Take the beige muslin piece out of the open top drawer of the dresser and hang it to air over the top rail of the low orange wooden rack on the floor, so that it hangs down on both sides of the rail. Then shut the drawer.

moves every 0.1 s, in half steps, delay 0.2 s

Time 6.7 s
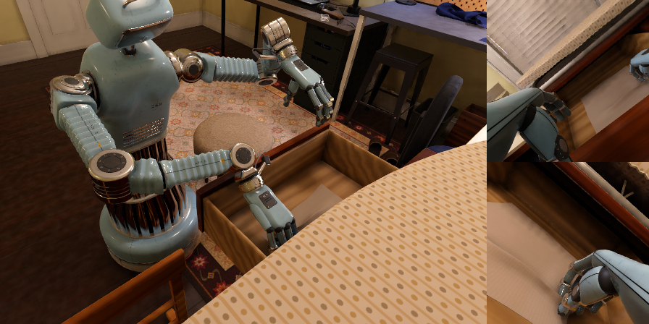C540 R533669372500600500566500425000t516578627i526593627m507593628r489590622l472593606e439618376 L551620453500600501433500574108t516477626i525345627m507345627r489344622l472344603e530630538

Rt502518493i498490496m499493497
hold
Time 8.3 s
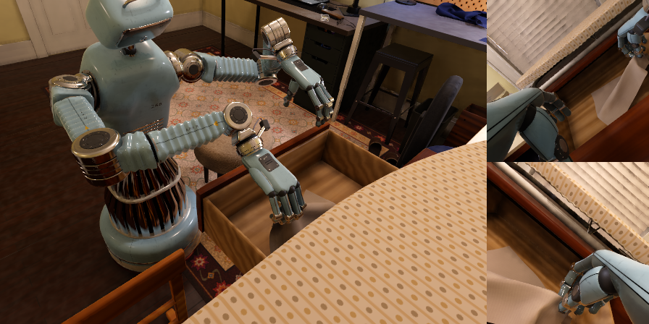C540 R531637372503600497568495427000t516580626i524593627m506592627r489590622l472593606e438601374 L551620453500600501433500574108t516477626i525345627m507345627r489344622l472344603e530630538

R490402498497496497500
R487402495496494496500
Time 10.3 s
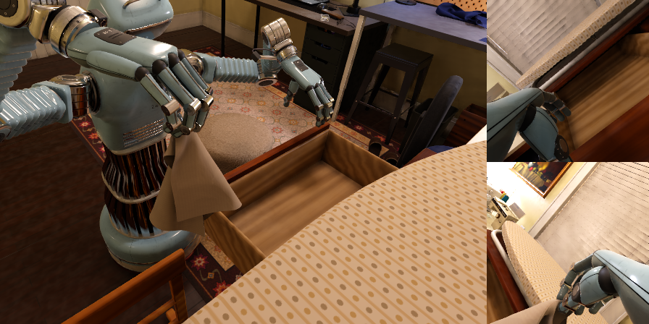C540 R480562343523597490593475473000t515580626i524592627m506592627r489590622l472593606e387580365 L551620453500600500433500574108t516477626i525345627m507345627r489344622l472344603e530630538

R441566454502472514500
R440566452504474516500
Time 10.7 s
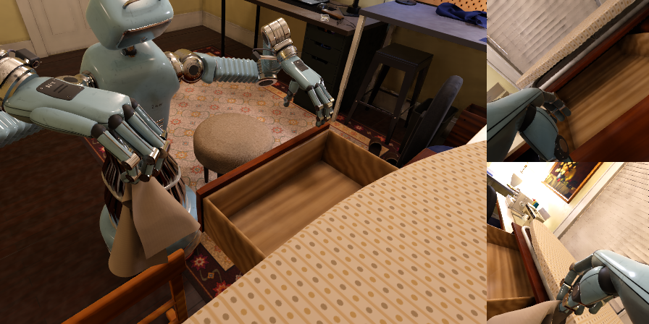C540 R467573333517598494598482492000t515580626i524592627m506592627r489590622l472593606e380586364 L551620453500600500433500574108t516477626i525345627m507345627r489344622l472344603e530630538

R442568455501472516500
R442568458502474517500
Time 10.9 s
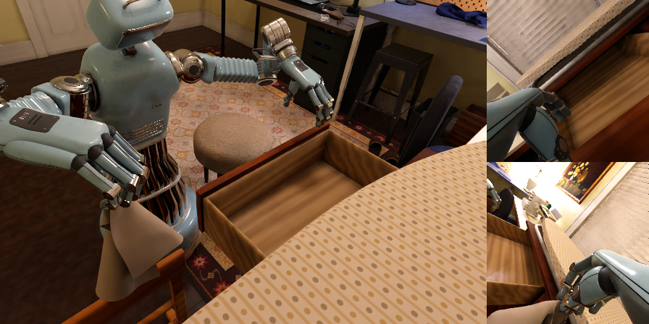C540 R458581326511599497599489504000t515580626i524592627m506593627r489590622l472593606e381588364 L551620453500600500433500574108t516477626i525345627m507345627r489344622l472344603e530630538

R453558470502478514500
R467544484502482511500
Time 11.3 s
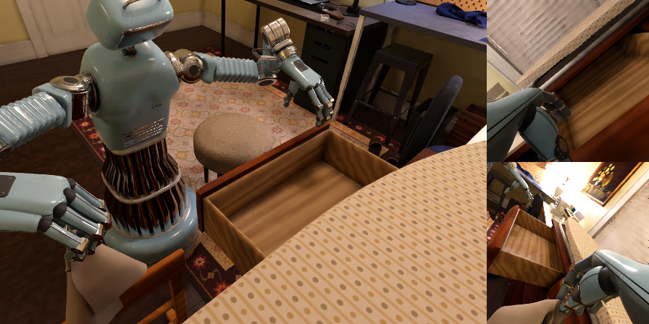C540 R445594316503600500597497524000t515581626i524592627m506593627r489590622l472593606e387587363 L551620453500600501433500574108t516477626i525345627m507345627r489344622l472344603e530630538

hold
hold
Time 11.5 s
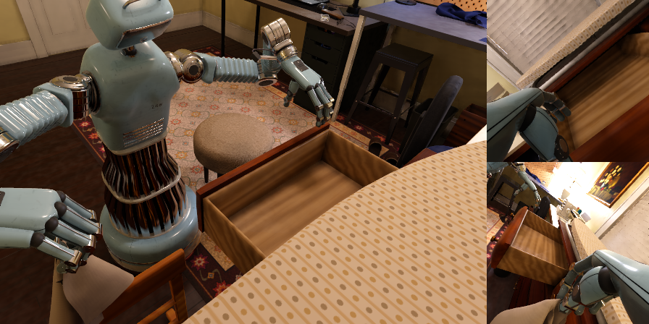C540 R442597314501600501596498528000t515581626i524592627m506593627r489590622l472593606e391586363 L552620453500600501433500574108t516477626i525345627m507345627r489344622l472344603e530630538

hold
hold
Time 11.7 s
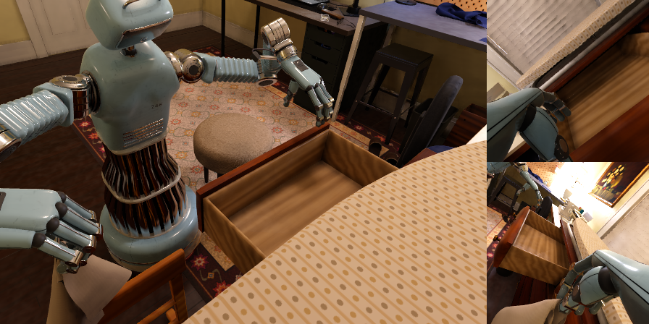C540 R442597314501600500596499529000t515581626i524592627m506593627r489590622l472593606e392585363 L551620453500600501433500574108t516477626i525345627m507345627r489344622l472344603e530630538

hold
R500504511
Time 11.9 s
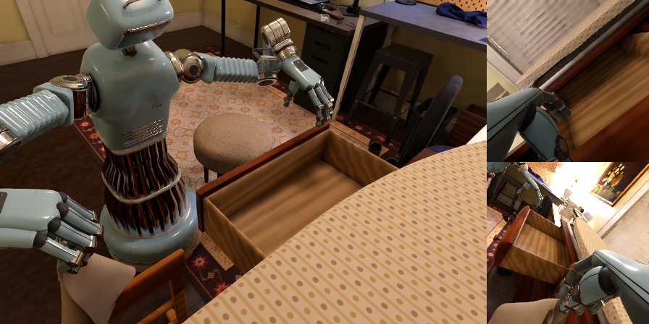C540 R442597314500600500596500529000t515581626i524592627m506593627r489590622l472593606e392585363 L551620453500600501433500574108t516477626i525345627m507345627r489344622l472344603e530630538

hold
hold
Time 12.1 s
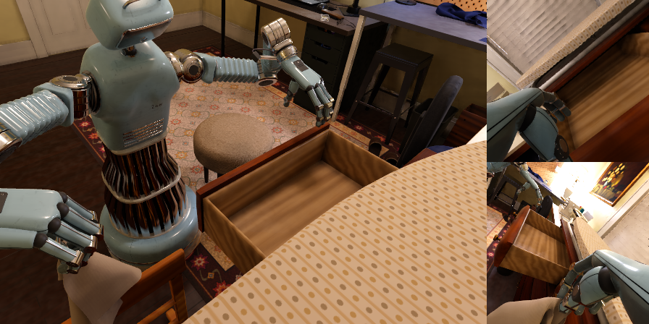C540 R442597314500600500596500529000t515581626i524592627m506593627r489590622l472593606e392585363 L551620453500600501433500574108t516477626i525345627m507345627r489344622l472344603e530630538

R501504513
hold
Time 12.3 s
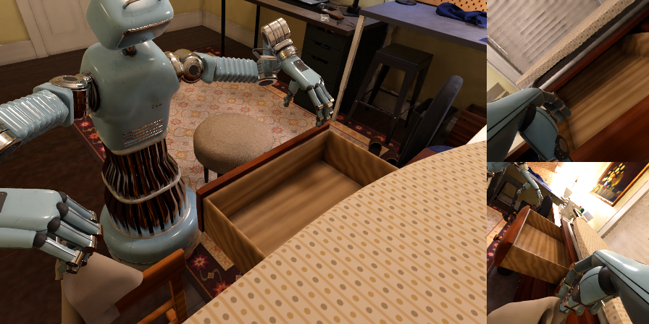C540 R442597314500600500596500529000t515581626i524592627m506593627r489590622l472593606e392585363 L551620453500600501433500574108t516477626i525345627m507345627r489344622l472344603e530630538

hold
hold
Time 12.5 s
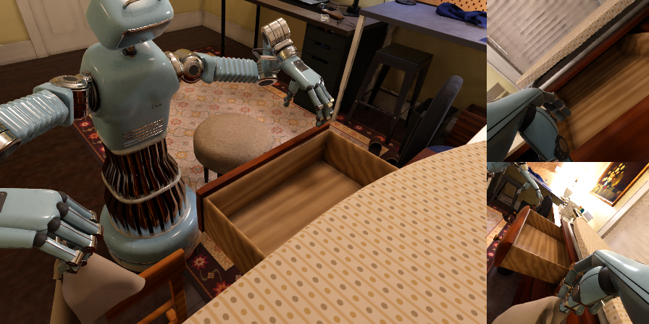C540 R442597315500600500596500529000t515581626i524592627m506593627r489590622l472593606e392585363 L551620453500600501433500574108t516477626i525345627m507345627r489344622l472344603e530630538

hold
hold
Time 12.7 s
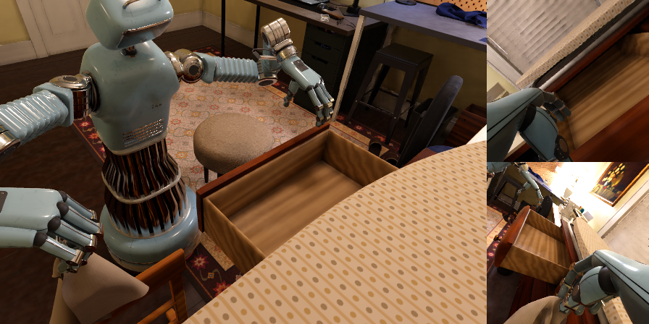C540 R442597315500600500596500529000t515581626i524592627m506593627r489590622l472593606e392585363 L551620453500600501433500574108t516477626i525345627m507345627r489344622l472344603e530630538

hold
hold
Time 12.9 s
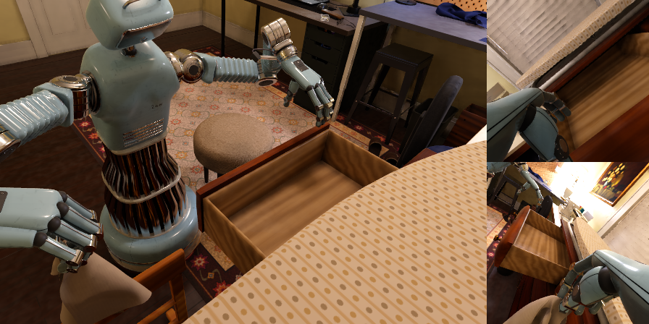C540 R442597315500600500596500529000t515581626i524592627m506593627r489590622l472593606e392585363 L551620453500600501433500574108t516477626i525345627m507345627r489344622l472344603e530630538

hold
hold
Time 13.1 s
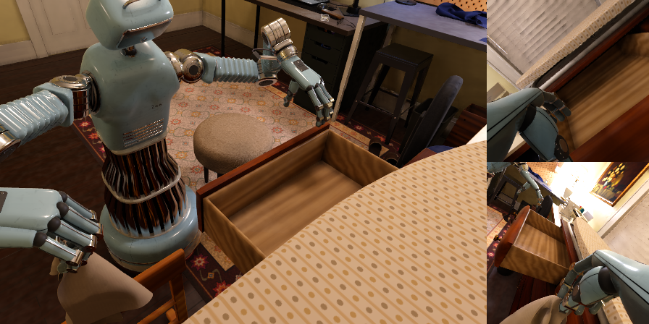C540 R442597315500600500596500529000t515581626i524592627m506593627r489590622l472593606e392585363 L551620453500600501433500574108t516477626i525345627m507345627r489344622l472344603e530630538

hold
hold
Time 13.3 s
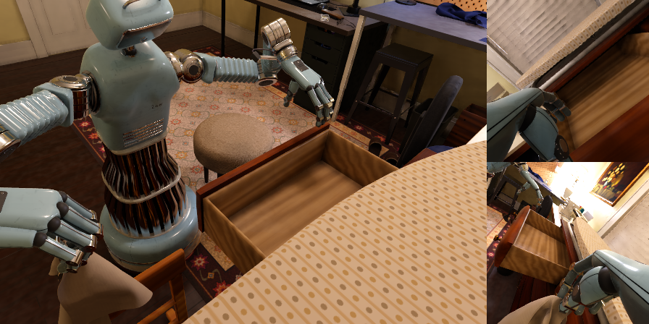C540 R442597315500600500596500529000t515581626i524592627m506593627r489590622l472593606e392585363 L551620453500600501433500574108t516477626i525345627m507345627r489344622l472344603e530630538

hold
hold
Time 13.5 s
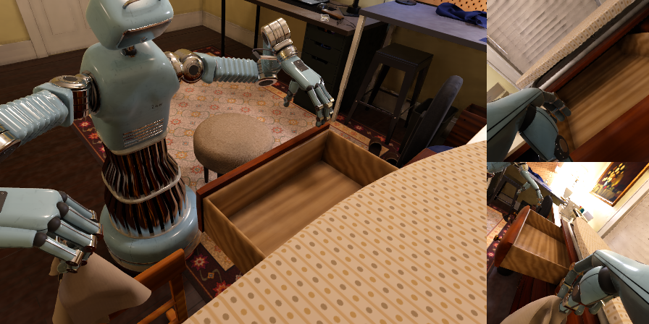C540 R442597315500600500596500529000t515581626i524592627m506593627r489590622l472593606e392585363 L551620453500600501433500574108t516477626i525345627m507345627r489344622l472344603e530630538

hold
hold
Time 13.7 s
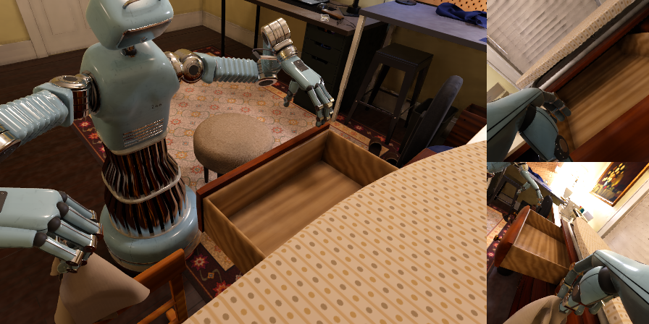C540 R442597315500600500596500529000t515581626i524592627m506593627r489590622l472593606e392585363 L551620453500600501433500574108t516477626i525345627m507345627r489344622l472344603e530630538

hold
hold
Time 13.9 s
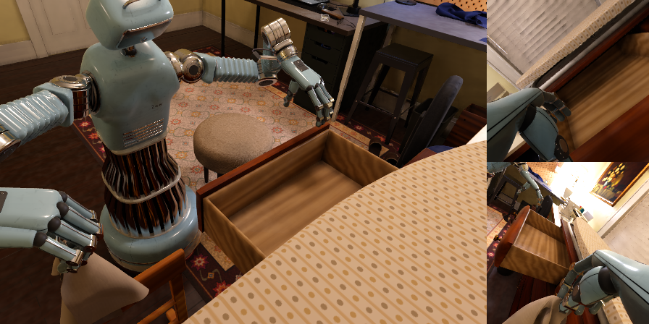C540 R442597315500600500596500529000t515581626i524592627m506593627r489590622l472593606e392585363 L551620453500600501433500574108t516477626i525345627m507345627r489344622l472344603e530630538

hold
hold
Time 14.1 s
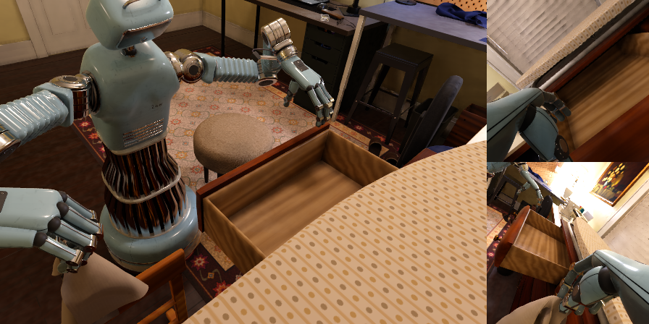C540 R442597315500600500596500529000t515581626i524592627m506593627r489590622l472593606e392585363 L551620453500600501433500574108t516477626i525345627m507345627r489344622l472344603e530630538

hold
hold
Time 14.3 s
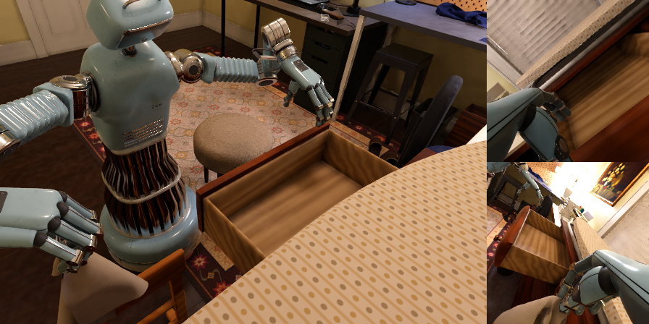C540 R442597315500600500596500529000t515581626i524592627m506593627r489590622l472593606e392585363 L551620453500600501433500574108t516477626i525345627m507345627r489344622l472344603e530630538

hold
hold
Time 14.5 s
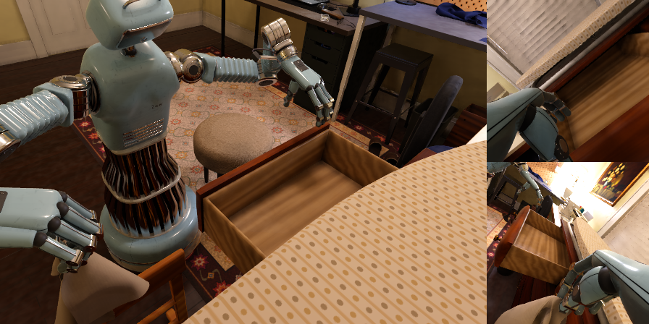C540 R442597315500600500596500529000t515581626i524592627m506593627r489590622l472593606e392585363 L551620453500600501433500574108t516477626i525345627m507345627r489344622l472344603e530630538

hold
hold
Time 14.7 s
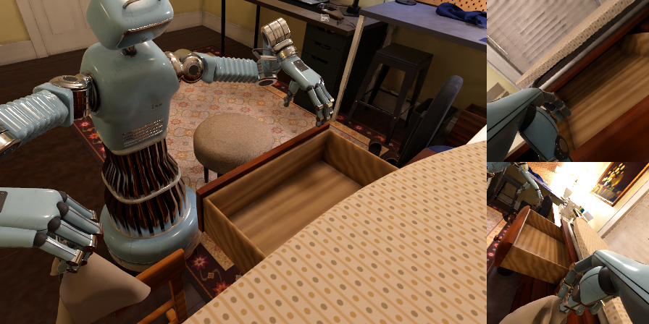C540 R442597315500600500596500529000t515581626i524592627m506593627r489590622l472593606e392585363 L551620453500600501433500574108t516477626i525345627m507345627r489344622l472344603e530630538

hold
hold
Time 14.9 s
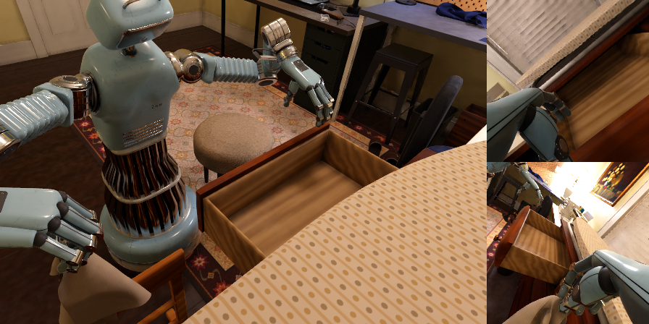C540 R442597315500600500596500529000t515581626i524592627m506593627r489590622l472593606e392585363 L551620453500600501433500574108t516477626i525345627m507345627r489344622l472344603e530630538

hold
hold
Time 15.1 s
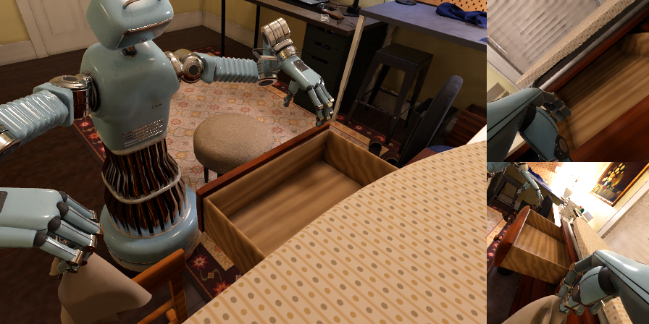C540 R442597315500600500596500529000t515581626i524592627m506593627r489590622l472593606e392585363 L551620453500600501433500574108t516477626i525345627m507345627r489344622l472344603e530630538

hold
hold
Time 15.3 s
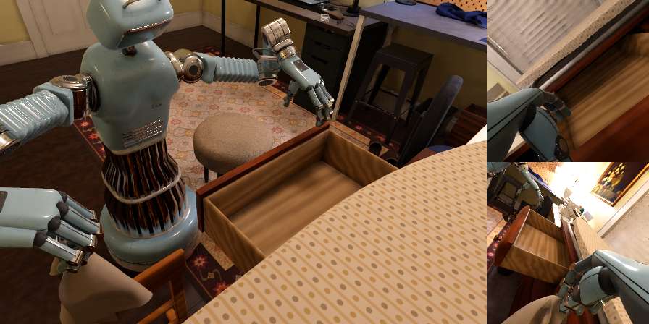C540 R442597315500600500596500529000t515581626i524592627m506593627r489590622l472593606e392585363 L551620453500600501433500574108t516477626i525345627m507345627r489344622l472344603e530630538

hold
hold
